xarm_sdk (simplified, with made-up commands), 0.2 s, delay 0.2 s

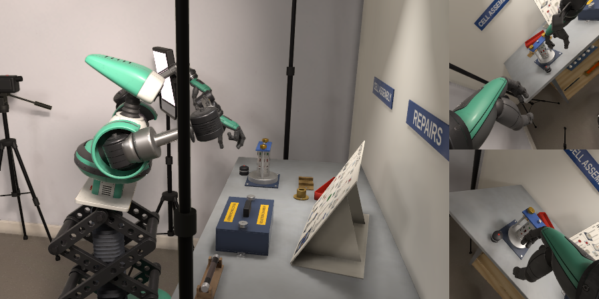R 466 121 154, 1 -1 -100, 100 2 1, 53, tips 15 13 125, 23 81 126, 6 81 125, -10 40 65, -21 39 59. L 361 401 261, -1 0 -100, -91 41 1, 34, tips 15 -23 124, 24 -71 125, 6 -71 125, -10 -40 66, -22 -39 60. Base. Camera 283 -1587 629, 9 96 -28, 100 -9 1
right.set_servo_cartesian([465.9, 121.0, 153.8, 179.6, 0.7, 91.4])
right.set_gripper_position(470)
right.move_thumb(14.7, 12.7, 124.7)
right.move_index(23.2, 80.9, 125.6)
right.move_middle(6.1, 80.7, 125.4)
right.move_ring(-9.7, 40.1, 65.3)
right.move_little(-21.5, 39.3, 59.4)
left.set_servo_cartesian([360.8, 400.9, 261.2, 179.6, -0.4, -114.5])
left.set_gripper_position(297)
left.move_thumb(15.3, -22.5, 124.1)
left.move_index(24.0, -70.8, 124.9)
left.move_middle(5.9, -71.4, 125.3)
left.move_ring(-9.9, -40.0, 65.8)
left.move_little(-21.5, -39.4, 59.5)
base.move(0.0, 0.0, 0.0)

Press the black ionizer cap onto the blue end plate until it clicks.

right.set_servo_cartesian([521.3, 175.5, 95.6, 179.5, 0.3, 90.5])
right.move_thumb(14.8, 12.8, 124.7)
right.move_index(23.2, 81.6, 125.6)
right.move_middle(6.1, 80.9, 125.4)
right.move_ring(-9.8, 40.2, 65.2)
right.move_little(-21.1, 39.6, 58.5)
left.set_servo_cartesian([361.0, 400.6, 261.6, 179.7, -0.5, -114.5])
left.set_gripper_position(295)
left.move_thumb(15.1, -22.5, 124.1)
left.move_middle(6.0, -70.9, 124.6)
left.move_ring(-10.0, -40.0, 65.7)
left.move_little(-21.3, -39.4, 59.5)
